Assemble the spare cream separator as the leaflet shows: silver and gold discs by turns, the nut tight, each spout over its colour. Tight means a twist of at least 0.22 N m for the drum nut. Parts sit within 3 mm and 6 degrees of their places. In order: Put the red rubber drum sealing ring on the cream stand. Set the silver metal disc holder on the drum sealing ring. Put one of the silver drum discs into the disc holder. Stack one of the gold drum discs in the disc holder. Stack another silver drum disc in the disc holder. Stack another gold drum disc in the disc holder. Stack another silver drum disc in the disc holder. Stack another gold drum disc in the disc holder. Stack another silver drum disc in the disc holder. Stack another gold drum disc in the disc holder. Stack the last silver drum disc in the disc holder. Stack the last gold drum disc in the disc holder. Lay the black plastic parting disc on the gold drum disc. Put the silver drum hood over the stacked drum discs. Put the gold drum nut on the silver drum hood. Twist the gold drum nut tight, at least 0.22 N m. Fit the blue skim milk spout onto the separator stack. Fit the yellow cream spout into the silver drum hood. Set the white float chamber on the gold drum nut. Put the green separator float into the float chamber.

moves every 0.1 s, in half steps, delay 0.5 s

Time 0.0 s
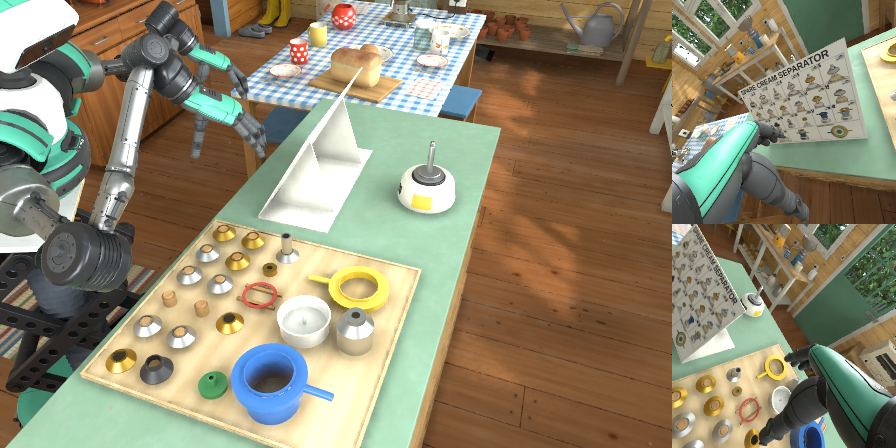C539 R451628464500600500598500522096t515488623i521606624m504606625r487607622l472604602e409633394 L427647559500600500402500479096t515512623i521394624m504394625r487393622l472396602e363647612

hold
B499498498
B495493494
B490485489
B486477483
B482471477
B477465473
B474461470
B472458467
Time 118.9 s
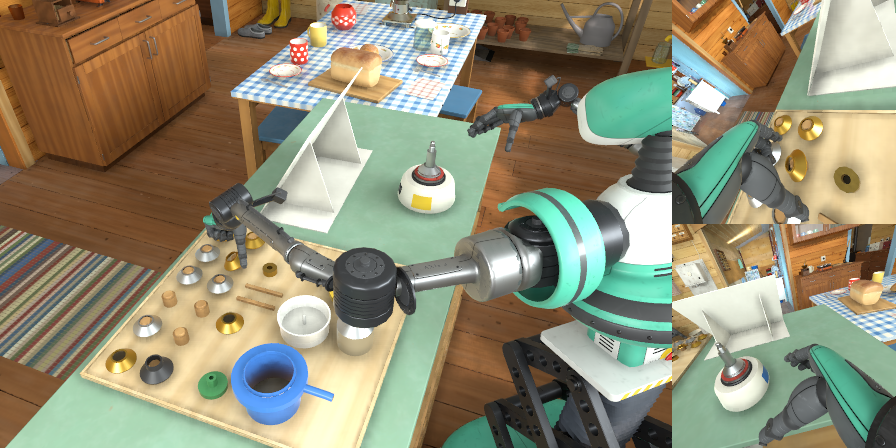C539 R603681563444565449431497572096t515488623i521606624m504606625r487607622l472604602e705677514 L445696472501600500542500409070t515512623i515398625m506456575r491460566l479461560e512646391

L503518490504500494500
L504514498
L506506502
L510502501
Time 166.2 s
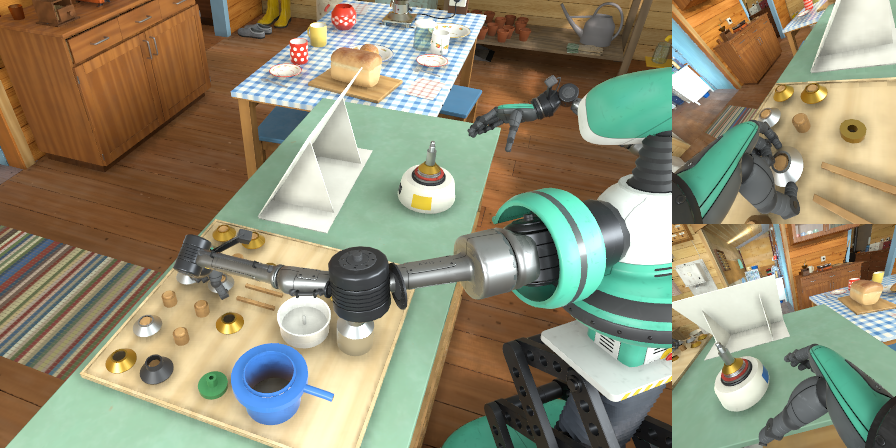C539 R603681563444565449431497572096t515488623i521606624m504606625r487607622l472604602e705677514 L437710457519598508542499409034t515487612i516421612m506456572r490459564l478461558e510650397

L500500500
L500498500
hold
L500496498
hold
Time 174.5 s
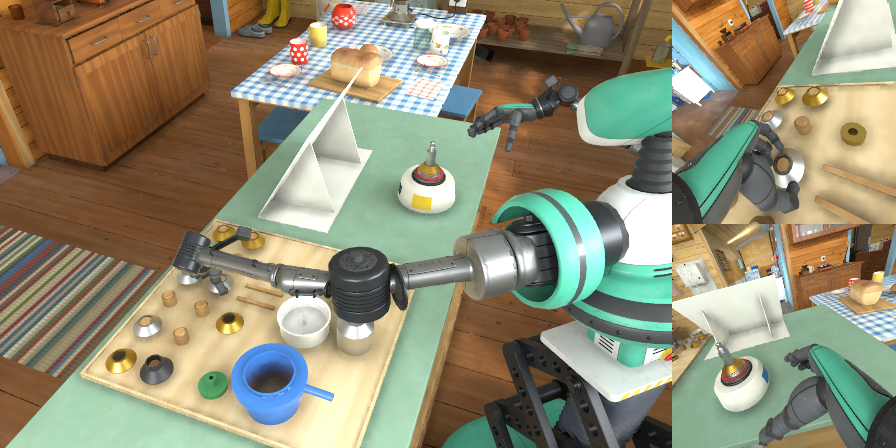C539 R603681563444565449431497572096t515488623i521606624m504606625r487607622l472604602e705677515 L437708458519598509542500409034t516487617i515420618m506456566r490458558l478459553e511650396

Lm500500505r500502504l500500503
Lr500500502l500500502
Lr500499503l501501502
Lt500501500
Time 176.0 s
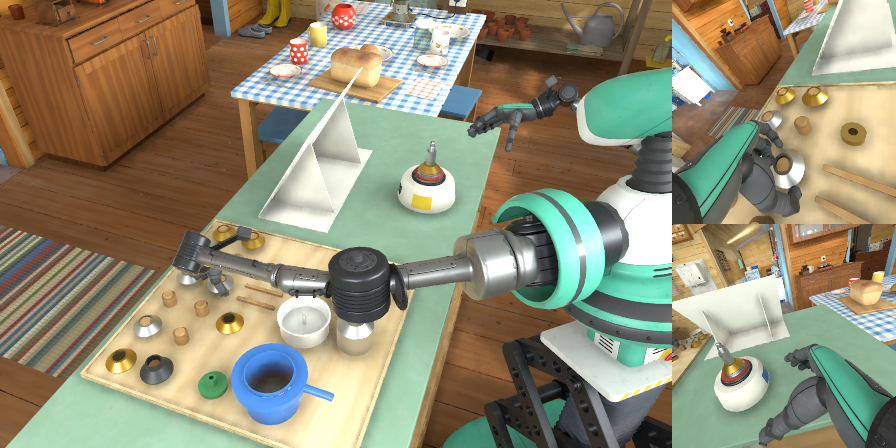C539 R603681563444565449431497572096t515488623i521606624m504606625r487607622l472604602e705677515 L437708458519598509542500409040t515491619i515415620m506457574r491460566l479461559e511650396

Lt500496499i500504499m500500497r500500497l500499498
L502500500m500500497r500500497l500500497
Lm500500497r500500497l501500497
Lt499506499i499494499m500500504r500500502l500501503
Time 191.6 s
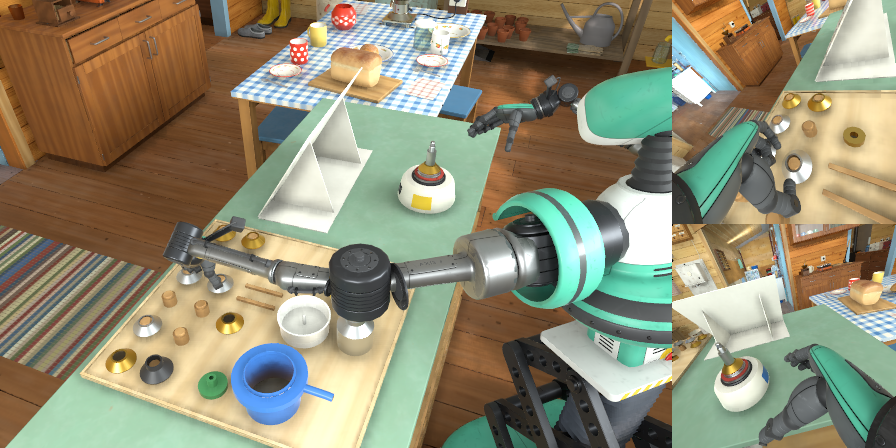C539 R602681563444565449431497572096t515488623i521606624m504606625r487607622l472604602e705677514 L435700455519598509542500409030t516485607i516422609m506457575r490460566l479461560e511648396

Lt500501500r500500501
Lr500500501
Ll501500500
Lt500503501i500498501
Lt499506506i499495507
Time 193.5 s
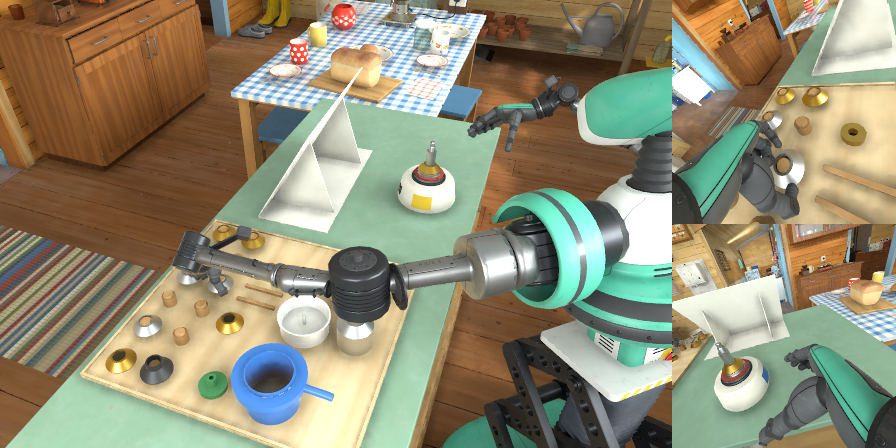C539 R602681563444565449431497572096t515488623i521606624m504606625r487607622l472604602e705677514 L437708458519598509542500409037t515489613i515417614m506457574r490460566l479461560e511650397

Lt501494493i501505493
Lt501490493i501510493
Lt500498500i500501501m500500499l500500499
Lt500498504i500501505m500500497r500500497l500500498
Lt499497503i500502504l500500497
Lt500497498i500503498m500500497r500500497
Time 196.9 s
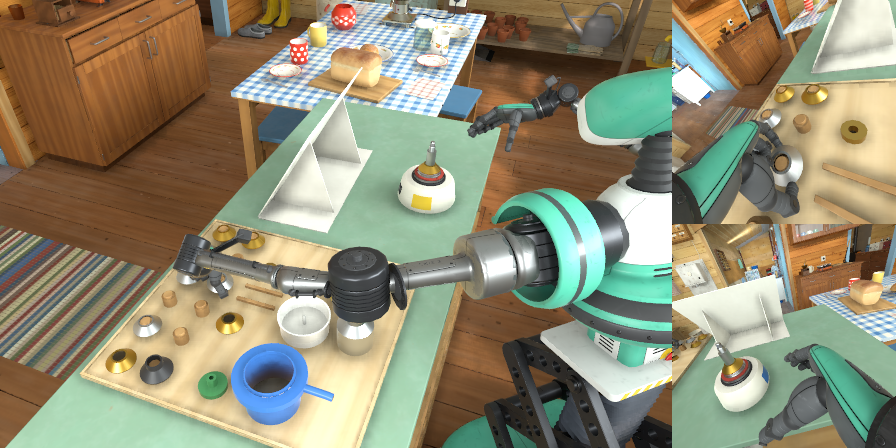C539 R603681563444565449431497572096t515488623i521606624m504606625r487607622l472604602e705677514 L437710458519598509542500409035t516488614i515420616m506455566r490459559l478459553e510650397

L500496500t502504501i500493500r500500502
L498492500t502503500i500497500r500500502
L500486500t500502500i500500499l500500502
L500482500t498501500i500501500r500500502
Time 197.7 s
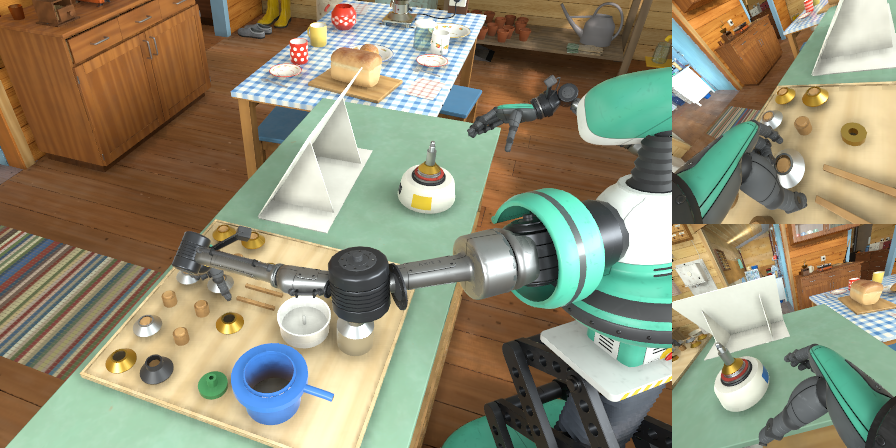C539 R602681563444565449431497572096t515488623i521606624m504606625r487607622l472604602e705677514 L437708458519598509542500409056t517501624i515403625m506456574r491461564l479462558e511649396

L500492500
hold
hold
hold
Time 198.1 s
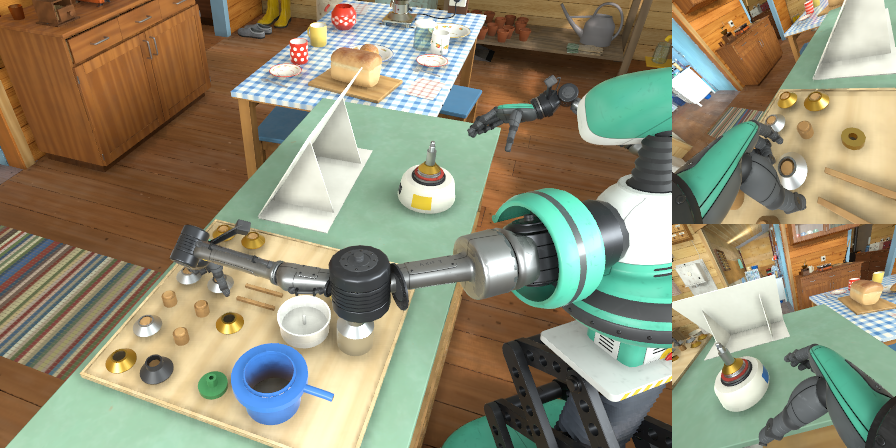C539 R602681563444565449431497572096t515488623i521606624m504606625r487607622l472604602e705677514 L437704458519598509542500409056t515502624i515404625m506456574r491460566l478461560e511649396

L500498500t500495500i500506499
L500496500t500492496i500512490
Lt500489489i500513486
Lt501488483i501511484
Lt501490486i500503493
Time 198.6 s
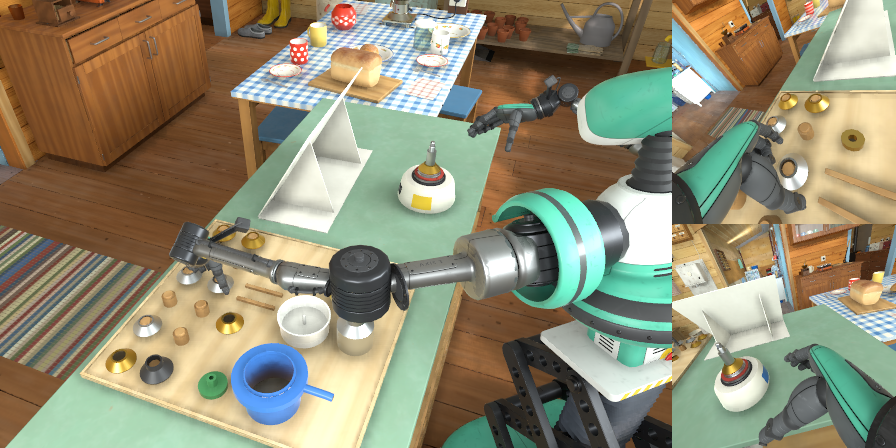C539 R602681563444565449431497572096t515488623i521606624m504606625r487607622l472604602e705677514 L437703458519598509542500409056t515502624i515404625m506456574r491460566l478461560e511648396

Lt500495492i501503496
Lt499499500i500501500
L502498500t499499500i500501499
L502496500t500497499l501500499
L500496500i500501500m500500498r499500498l501500498
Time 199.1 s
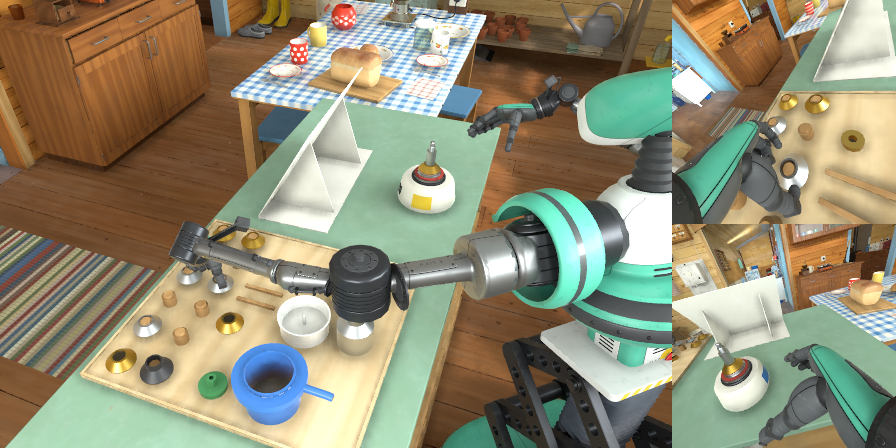C539 R603681563444565449431497572096t515488623i521606624m504606625r487607622l472604602e705677514 L437702458519598509542500409036t516489615i516420611m506456574r491460566l478461560e511648396

Lt500500499i500501499m500500501r499500500l501500500
Lt500501500m500500501r500500501l500500501
hold
hold
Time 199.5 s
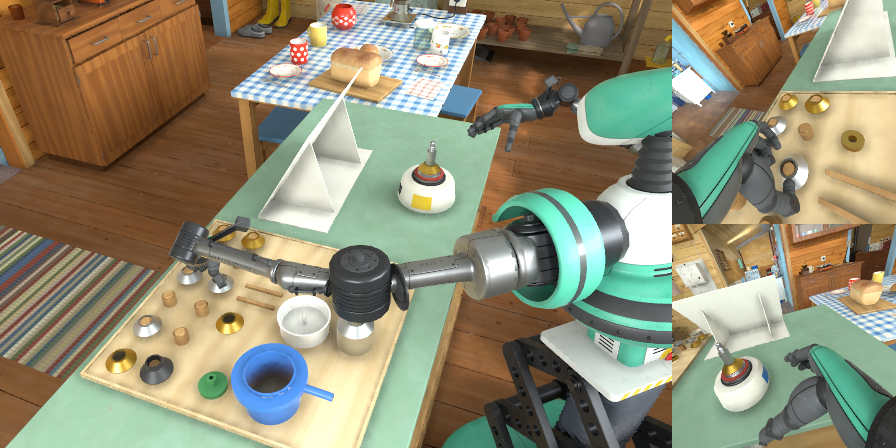C539 R602681563444565449431497572096t515488623i521606624m504606625r487607622l472604602e705677514 L437702458519598509542500409029t515484608i516423608m506456574r491460566l478461560e511648396

Lt499506505i499494506
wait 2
Lt500502502
L500504500
L500514500
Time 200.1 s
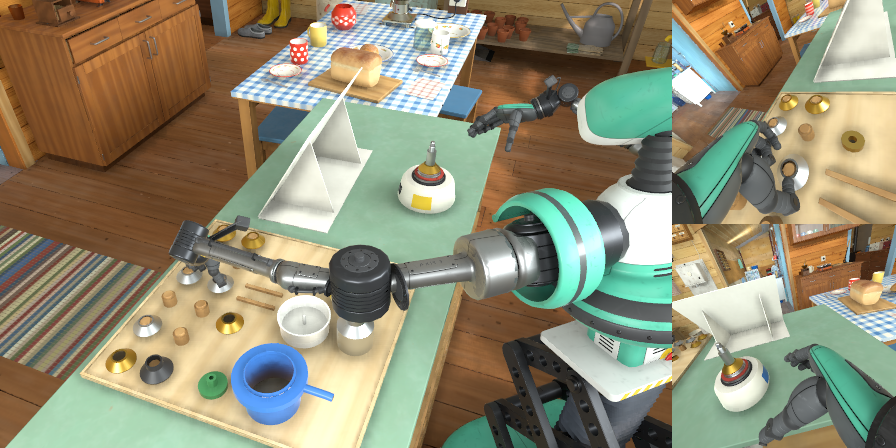C539 R602681563444565449431497572096t515488623i521606624m504606625r487607622l472604602e705677514 L437702458519598509542500409027t516482607i516424607m506456574r490460566l479461560e511648396

L500524500
L500530500
L500528500
L500520500
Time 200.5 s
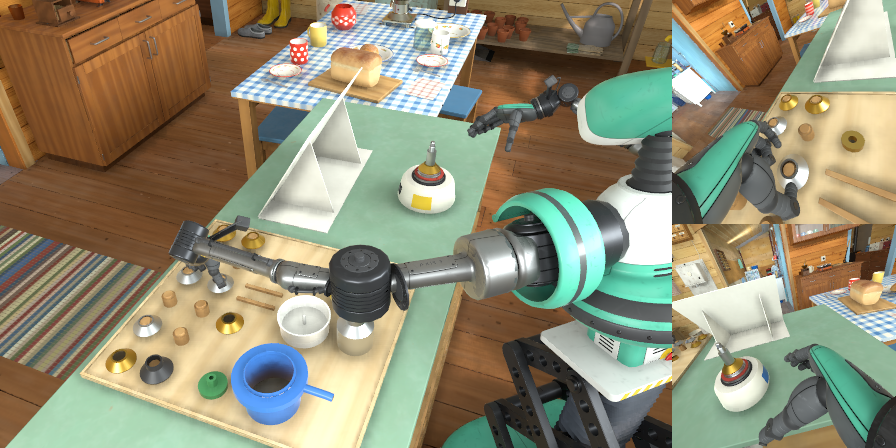C539 R602681563444565449431497572096t515488623i521606624m504606625r487607622l472604602e705677514 L437702458519598509542500409036t515489612i515418613m506456574r490460566l479461560e511648396

L502512500
L502508500
hold
L500502500
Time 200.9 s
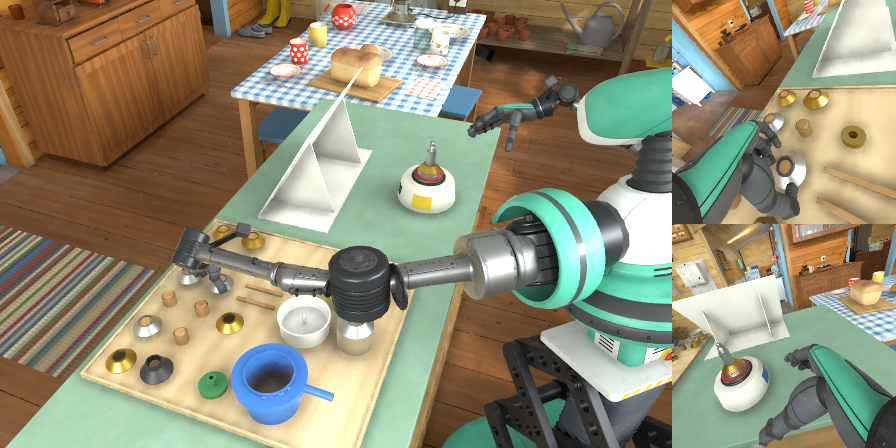C539 R602681563444565449431497572096t515488623i521606624m504606625r487607622l472604602e705677514 L437707458519598509542500409037t515489613i515418613m506456574r490460566l479461560e511649396

hold
hold
hold
Lt500500499i501505494
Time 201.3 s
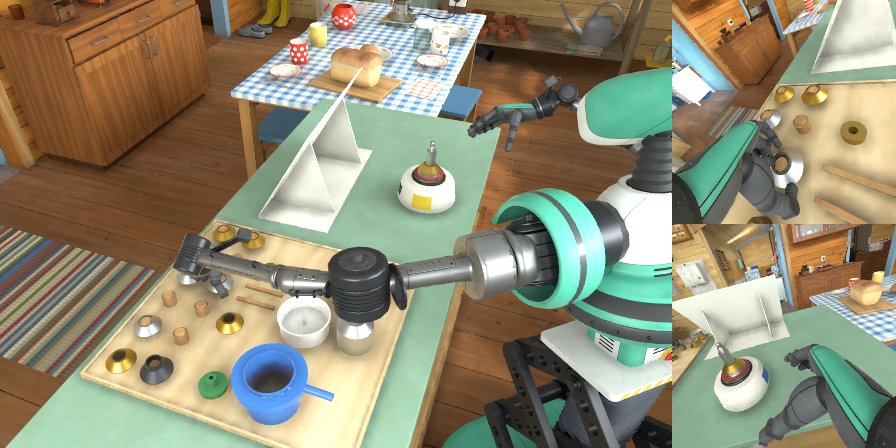C539 R603681563444565449431497572096t515488623i521606624m504606625r487607622l472604602e705677514 L437710458519598509542500409037t515489613i515418613m506456574r490460566l479461560e510650397

hold
Li501504496
Li501504499
Li501505500
Li500505500
Lt500497500i500501500
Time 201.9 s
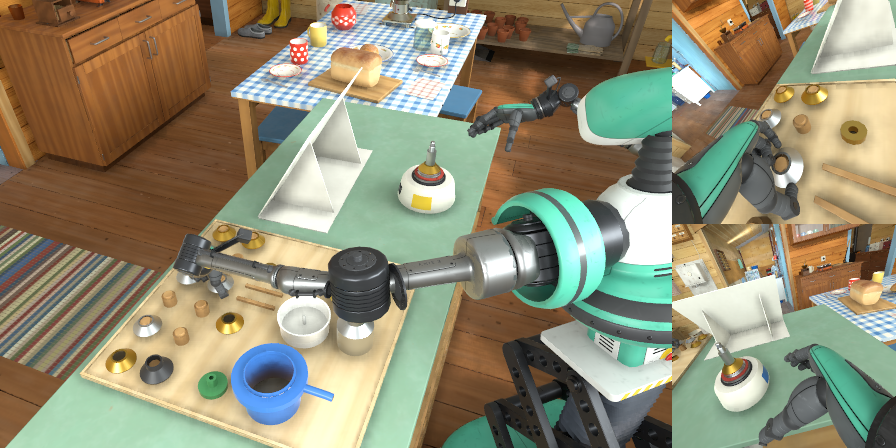C539 R603681563444565449431497572096t515488623i521606624m504606625r487607622l472604602e705677514 L437710458519598509542500409036t515489612i515419612m506456574r490460566l479461560e510650397

Lt500494499i500502499m500500497r500500497l500500498
Li500501499
Lt500494497i500503499m500500497r500500497l501500497
Lt500496498m500500497r500500497
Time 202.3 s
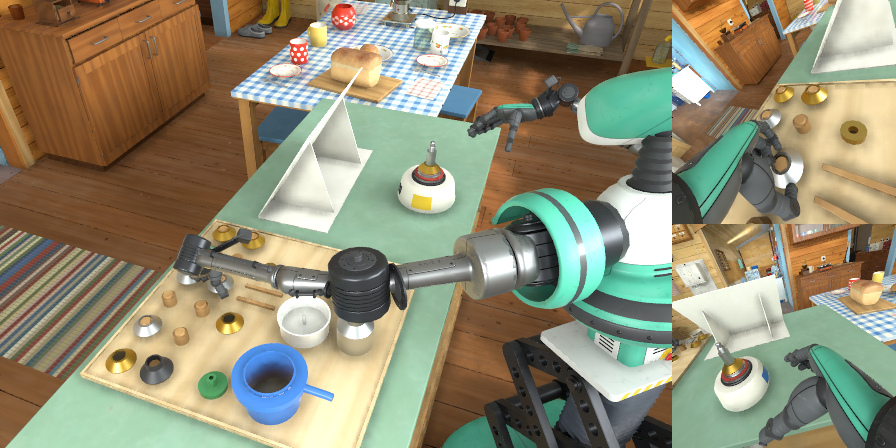C539 R603681563444565449431497572096t515488623i521606624m504606625r487607622l472604602e705677514 L437710458519598509542500409033t515489612i517425608m506456574r490460566l479461560e510650397

Lm500500497l501500498
Lm500500497r500500497l500500498
L500498500t500498500i500501500m500500499r500500499l500500499
L500496500t500501500i500499500m500500502r500500501l500500501
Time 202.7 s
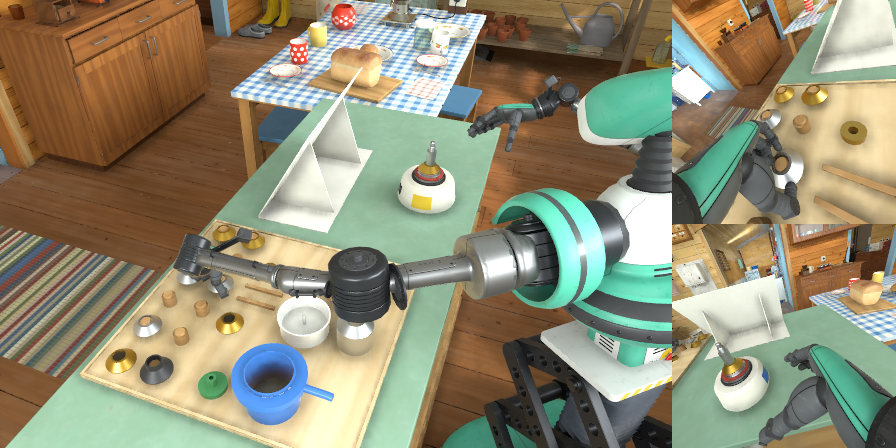C539 R603681563444565449431497572096t515488623i521606624m504606625r487607622l472604602e705677514 L437710458519598509542500409031t515487611i517426607m506456572r490460564l479461558e510650397

L500494500t500501502
L500492500i500498500
L500492500t500502504i500497500r500500501
Li499493506m500500502r500500502l500500502
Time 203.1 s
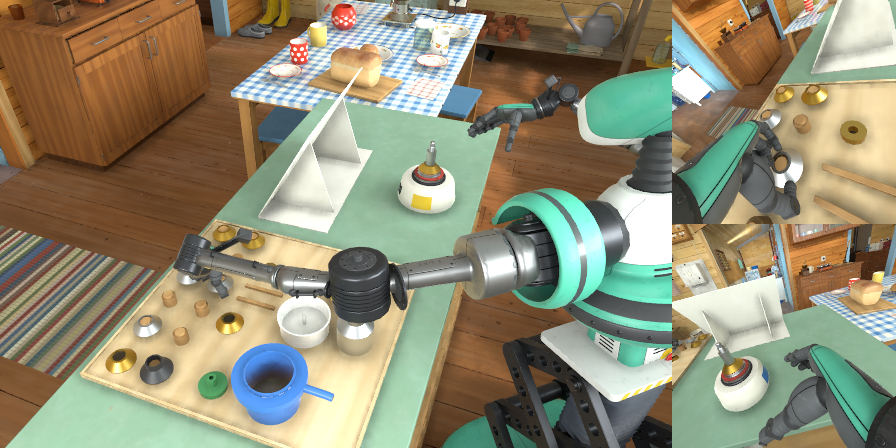C539 R603681563444565449431497572096t515488623i521606624m504606625r487607622l472604602e705677514 L437710458519598509542500409030t515487610i517426607m506456568r491460561l479461555e510650397

L500500500t500501501m500500503
L500506500t500500499r500500502
L500508500m500500502r500500502l500500501
L500508500l500500501
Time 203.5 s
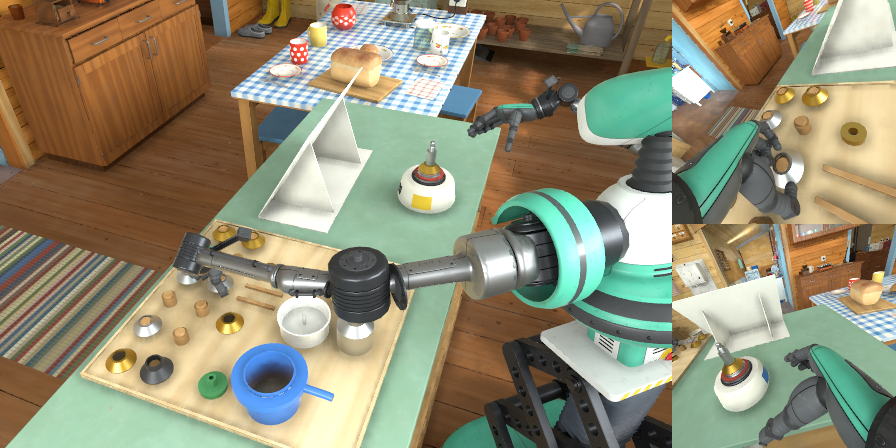C539 R602681563444565449431497572096t515488623i521606624m504606625r487607622l472604602e705677514 L437708458519598509542500409032t515488611i517425607m506456570r491460562l479461557e511650397

L500506500
hold
L502502498i500499500
Lt499499500
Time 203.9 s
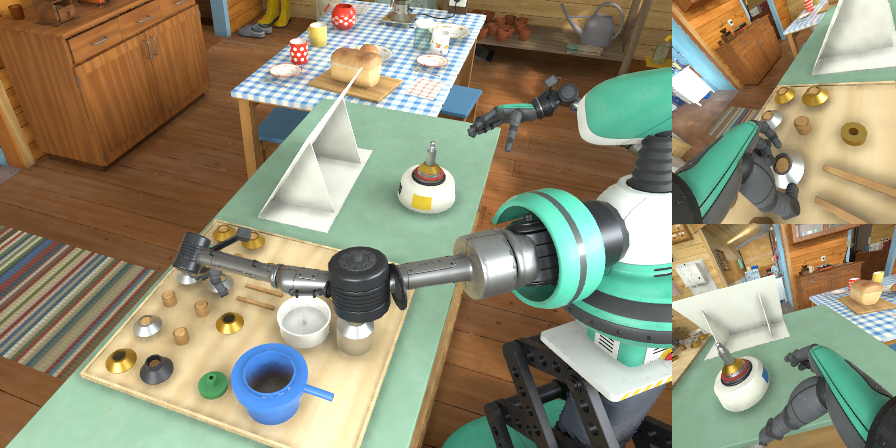C539 R603681563444565449431497572096t515488623i521606624m504606625r487607622l472604602e705677514 L437709458519598509542500409037t515489613i515418613m506456573r491460564l479461558e510650397

L500502500
hold
hold
Li501505495
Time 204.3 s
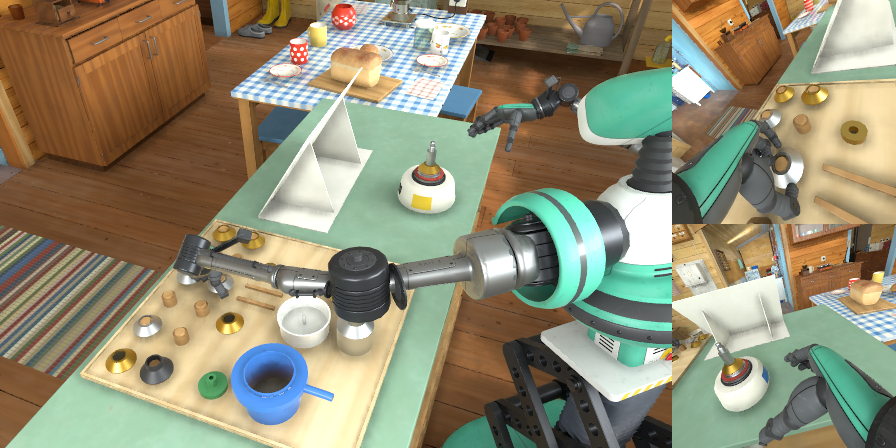C539 R603681563444565449431497572096t515488623i521606624m504606625r487607622l472604602e705677514 L437710458519598509542500409037t516489612i515418613m506456574r491460566l479461559e510650397

hold
Li500505496
Li500504499
Li500505500
Lt500498499i500501499
Lt501494499i501503498m500500499r499500499l500500499
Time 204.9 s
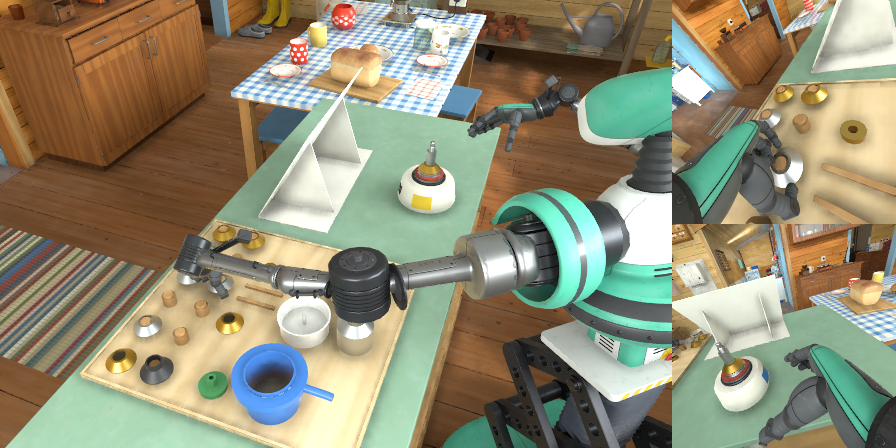C539 R603681563444565449431497572096t515488623i521606624m504606625r487607622l472604602e705677514 L437710458519598509542500409035t515489612i516421610m506456573r491460566l479461559e510650397

Lm500500497r500500497l500500497
hold
Lt500495499i500503500m500500497r500500497
Lm500500497r500500497l501499498
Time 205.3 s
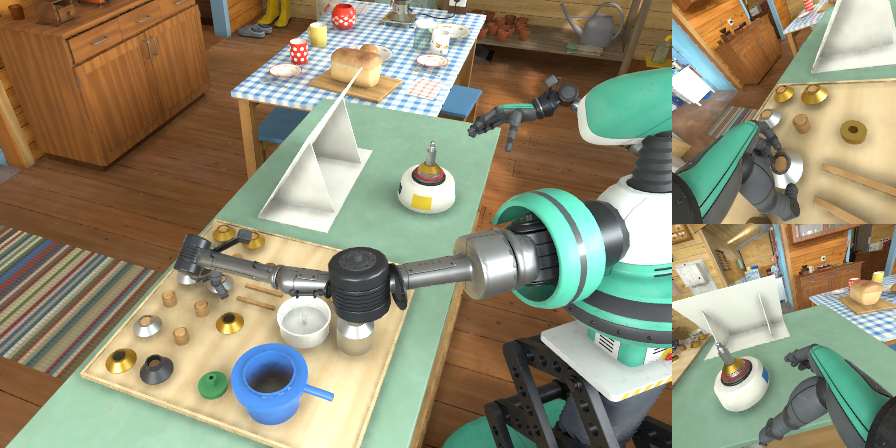C539 R603681563444565449431497572096t515488623i521606624m504606625r487607622l472604602e705677514 L437710458519598509542500409034t515490612i516424608m506456573r491460566l479461559e510650397

Lm500500497l501499498
hold
Lt500495500m500500498r500499499l500499498
L500498500l500500499
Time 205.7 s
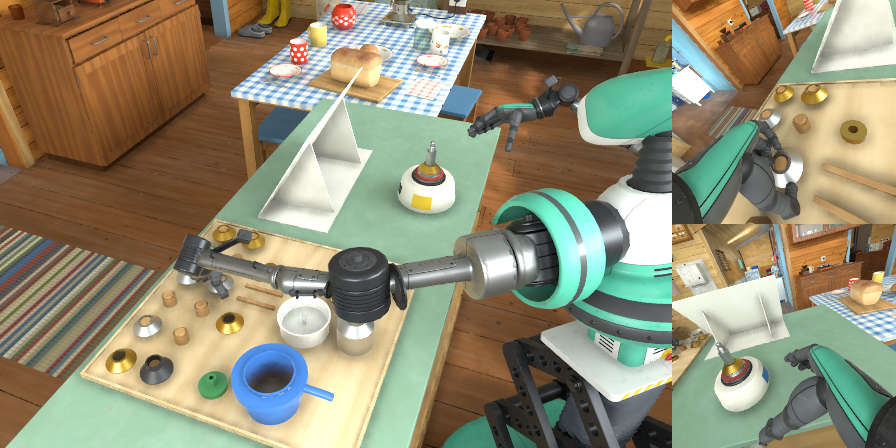C539 R603681563444565449431497572096t515488623i521606624m504606625r487607622l472604602e705677514 L437710458519598509542500409033t515488612i517425607m506456571r490460563l478461557e510650397

L500492500r499499499
L500484500t500495499i501504500
L500472500t500496498
L500460500t500495497i500503499r500499500
L500460500t500496497i500504499r500499499l500499499
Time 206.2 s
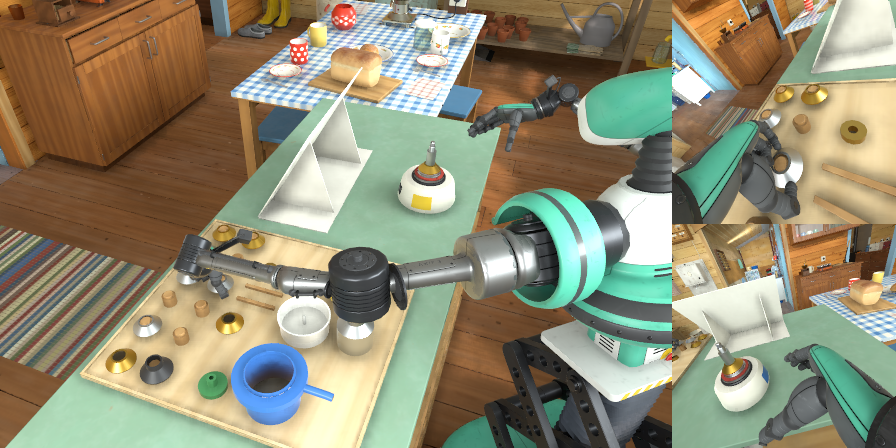C539 R603681563444565449431497572096t515488623i521606624m504606625r487607622l472604602e705677514 L437710458519598509542500409032t515487611i516425607m506456567r491460560l479460554e510650397

L500468500t500496497i500504499m500499498r500499498
L500480500t501501498i500503502m500500508r500501507l500501506
Lt501497499i500503502
Li500504501
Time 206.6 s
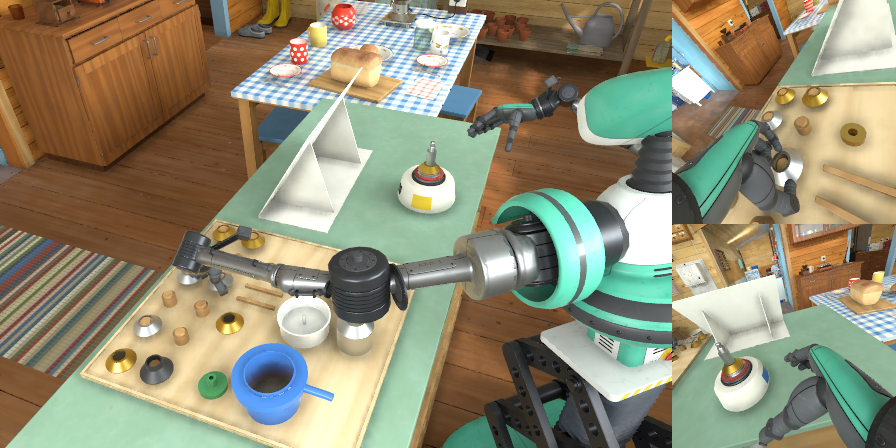C539 R602681563444565449431497572096t515488623i521606624m504606625r487607622l472604602e705677514 L437707458519598509542500409026t515483611i517428607m506456566r490459559l479460554e511649396

Lt501495500i501505500
Lt501495500i501505500
Lt501495500i501505500
Lt500499500i499497500
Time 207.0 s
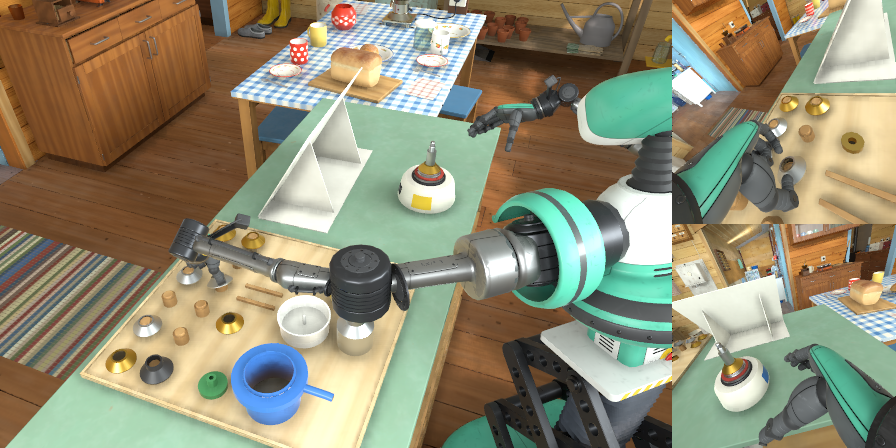C539 R603681563444565449431497572096t515488623i521606624m504606625r487607622l472604602e705677514 L437700458519598509542500409020t516479607i517432607m506456567r490459560l478459554e511648395

L496496498498500498500t499507500i498488500
L490494495t498513502i497482501
L486494495496500498500t497515508i498481509
L488494495t498515513i499485513
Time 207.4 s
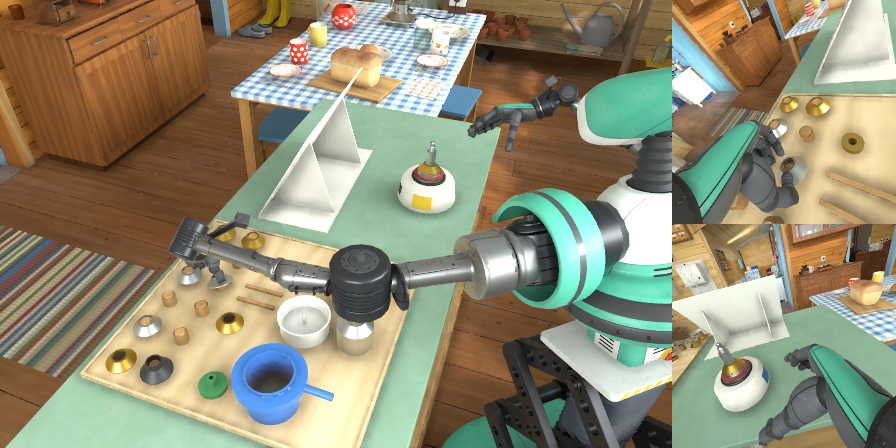C539 R603681563444565449431497572096t515488623i521606624m504606625r487607622l472604602e705677514 L437700458519598509542500409013t517475607i518437608m506456574r490459566l478460559e511648395

Lt498510512
L498496496498500500500t500506506i500496505
L500498498t499501502
Lt501500500
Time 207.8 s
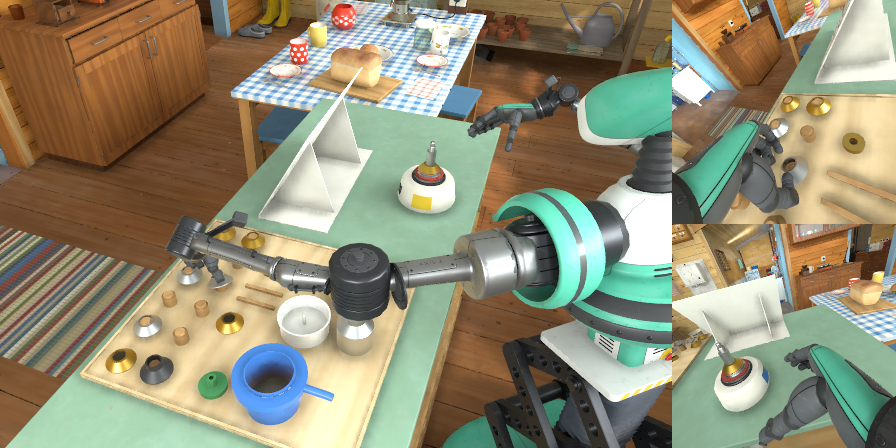C539 R603681563444565449431497572096t515488623i521606624m504606625r487607622l472604602e705677514 L436700457520598508542499409022t516479607i516428608m506456574r490459566l478460559e510649397

hold
Lt501501500
hold
L509500489
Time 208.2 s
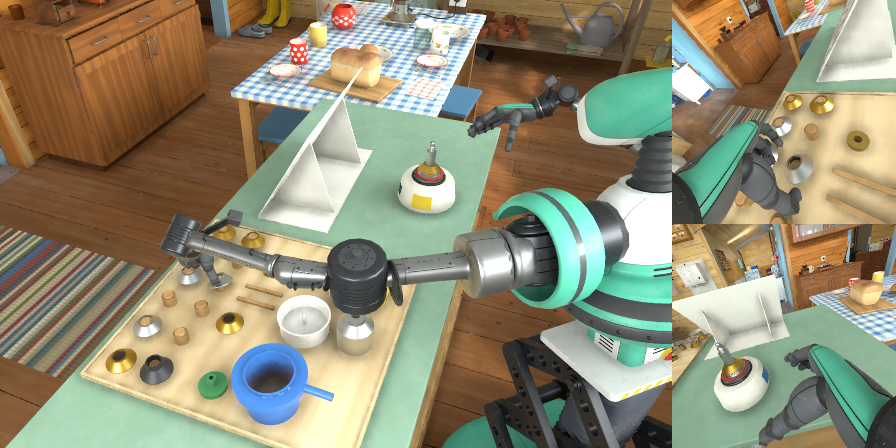C539 R602681563444565449431497572096t515488623i521606624m504606625r487607622l472604602e705677514 L434699456520598506542497409045t514494621i515412621m506456574r490459566l478460559e510650401

L519500477t499500500
L526500464
L528504464
L520510475t501500500
L511514489t501500500
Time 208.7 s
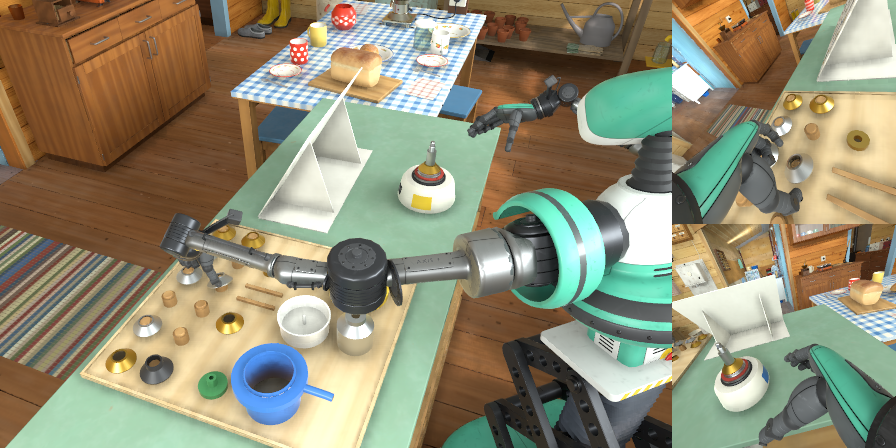C539 R603681563444565449431497572096t515488623i521606624m504606625r487607622l472604602e705677514 L434699456520598506542497409046t515495621i515411622m506456574r490459566l478460559e510650401

L504512496
L504508494
L505504490
L505500490
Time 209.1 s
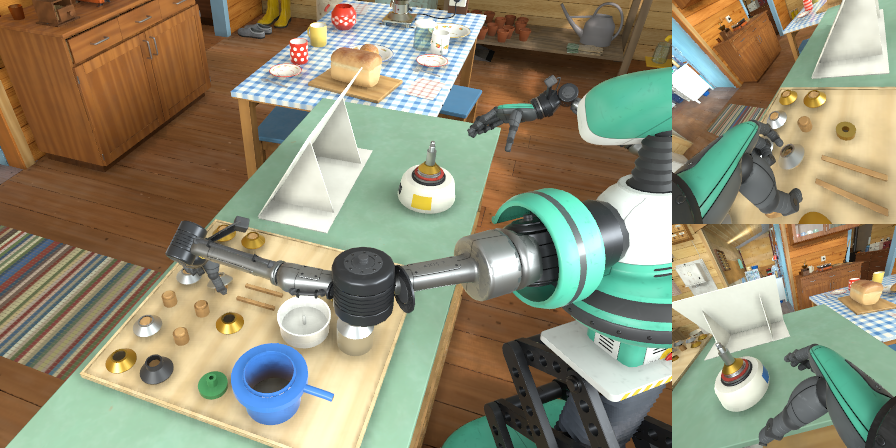C539 R603681563444565449431497572096t515488623i521606624m504606625r487607622l472604602e705677514 L439699451520598505542496409046t514495621i515411622m506456574r490459566l478460559e512645390

L505500490
L505500490i500504501
L505502490
L505502490i500503501
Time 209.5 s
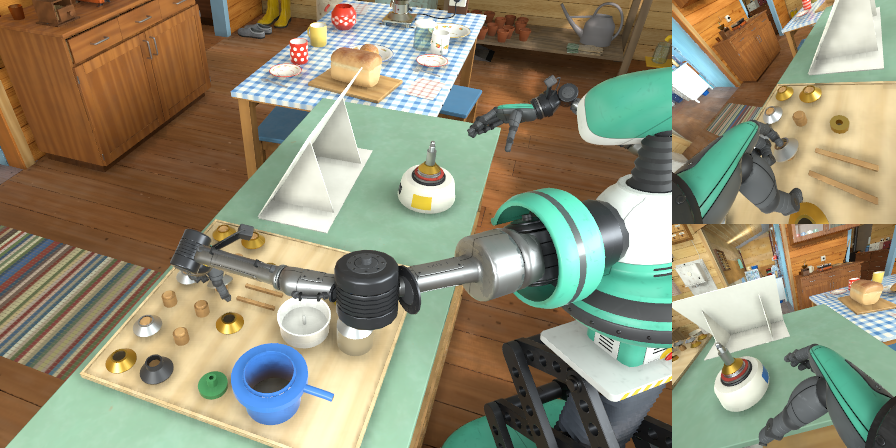C539 R602681563444565449431497572096t515488623i521606624m504606625r487607622l472604602e705677514 L440702449520598506542497409046t515494621i515411622m506456574r490459566l478460559e513644388

L505498490i500504500
L505494490
L502488494i500503500
L500484498i500499500
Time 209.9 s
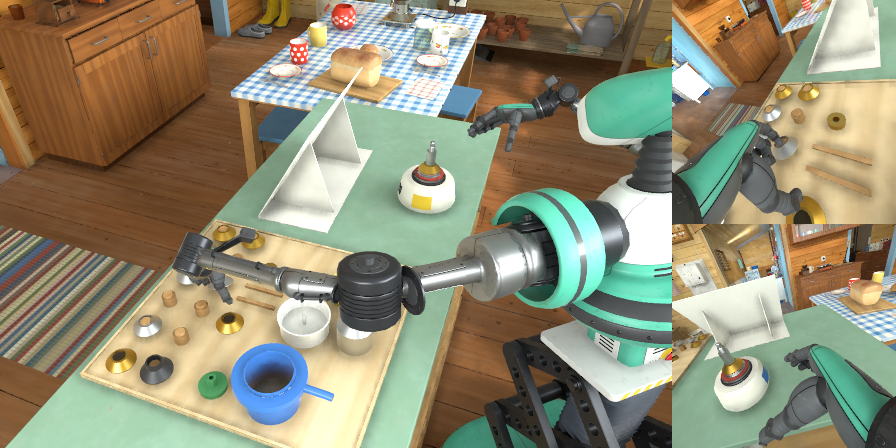C539 R603681563444565449431497572096t515488623i521606624m504606625r487607622l472604602e705677514 L441702447520598506542497409046t515494621i515410622m506456574r490459566l478460559e514642386

L500486500
Li500498500
hold
hold
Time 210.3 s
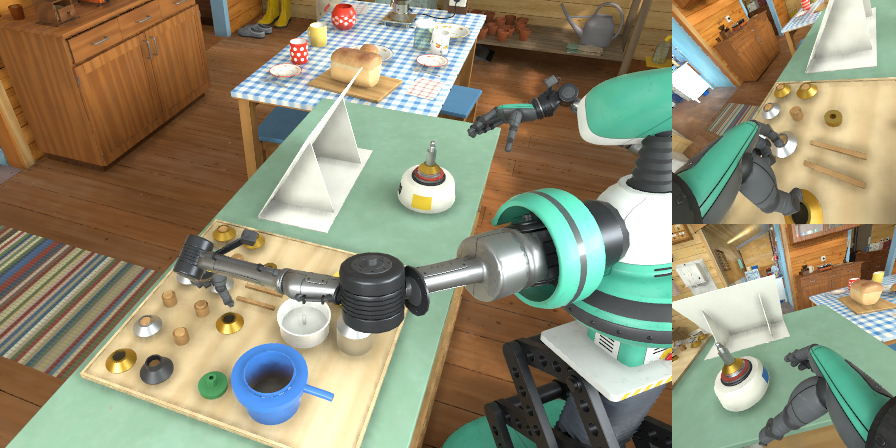C539 R603681563444565449431497572096t515488623i521606624m504606625r487607622l472604602e705677514 L442701445520598506542497409045t515494621i515413623m506456574r490459566l478460559e515641384

L493500511t500497496i500504493
L485500523t501491489i501510485
L480502531t501490491i500506495
L476504534t500494497i500503501m500500498r500500498l501500499
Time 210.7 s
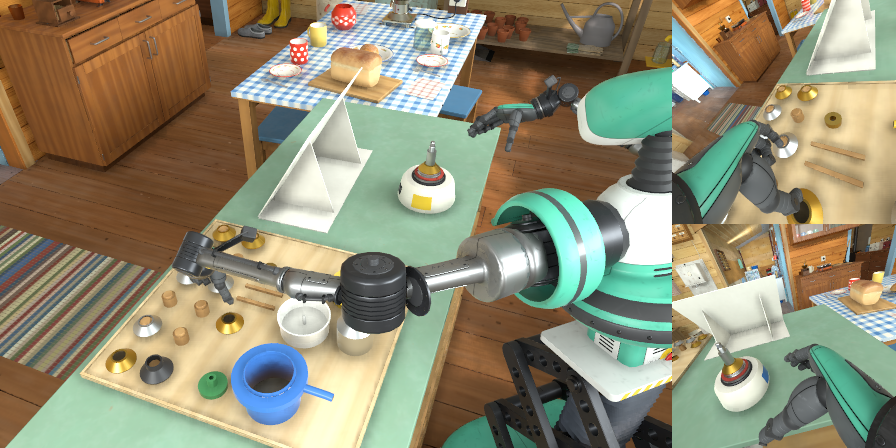C539 R603681563444565449431497572096t515488623i521606624m504606625r487607622l472604602e705677514 L442699445520598506542497409045t515494621i515412623m506456574r490459566l478460559e515640383

L474504536t499500496i500502496m500501500r500501500l501500500
L476502536t500499494i501502492m500500501
L482500529m500500501r500500501
L487500521t500501500i500499500
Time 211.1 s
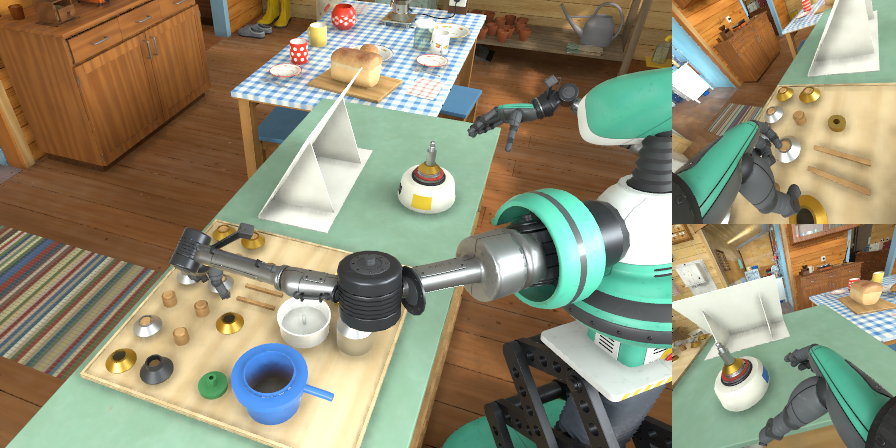C539 R603681563444565449431497572096t515488623i521606624m504606625r487607622l472604602e705677514 L440699447520598506542497409035t516488615i516420612m506456574r490459566l478460559e514642386

L493502511t500496499i500504499m500500498r500499498l500500499
Lt500499499i500501500m499500500r500499500l500501500
Lm500500501r500500501
Lm500500501r500500501l500500501
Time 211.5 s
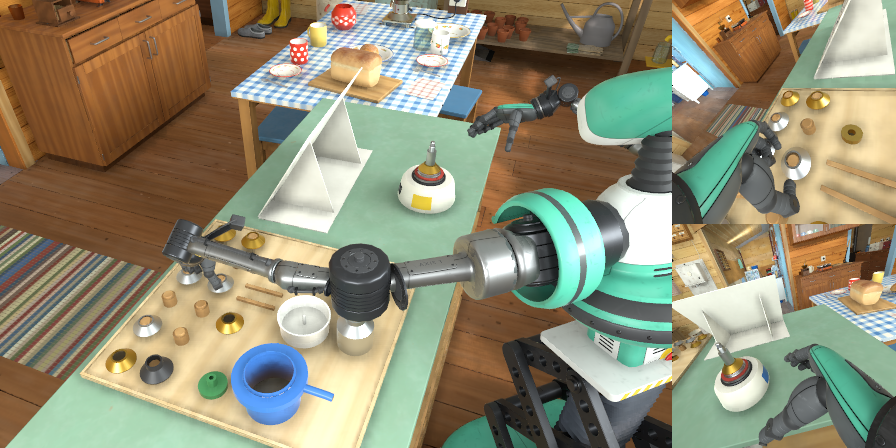C539 R602681563444565449431497572096t515488623i521606624m504606625r487607622l472604602e705677514 L436700454520598506542497409030t515485610i516423609m506457574r490460566l479461559e511648396

hold
hold
Lt499506506i499495506
hold
hold
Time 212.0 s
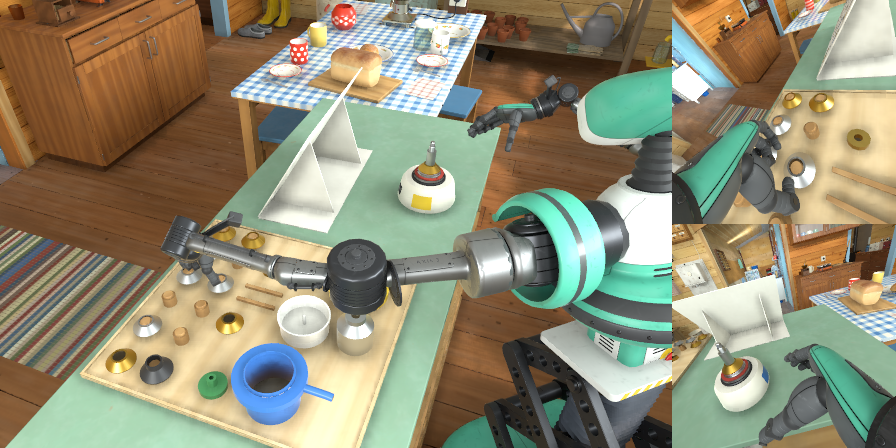C539 R603681563444565449431497572096t515488623i521606624m504606625r487607622l472604602e705677514 L434700457520598506542497409028t516483606i516423608m506456574r490459566l479461559e510650401

hold
L504506500
L510518503
L514530505
L512536505
L508534501
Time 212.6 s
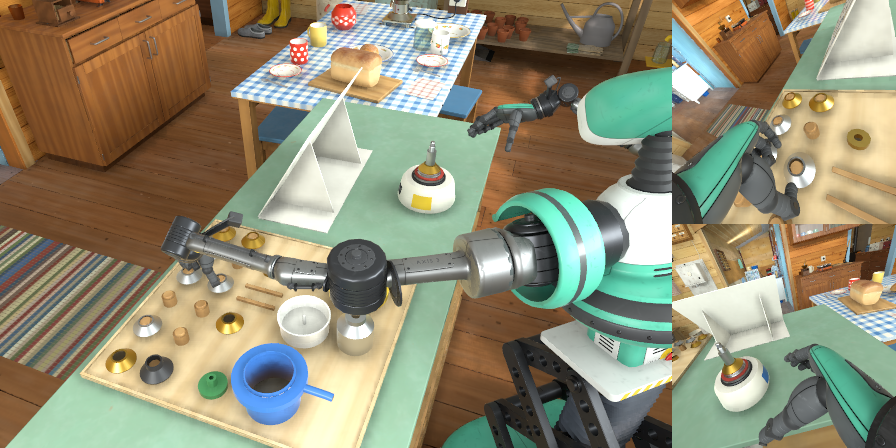C539 R603681563444565449431497572096t515488623i521606624m504606625r487607622l472604602e705677514 L434700457520598506542497409037t515489612i515418614m506456575r490459566l479461560e510650401

L504528500
L502518500
L500510500
L500504500
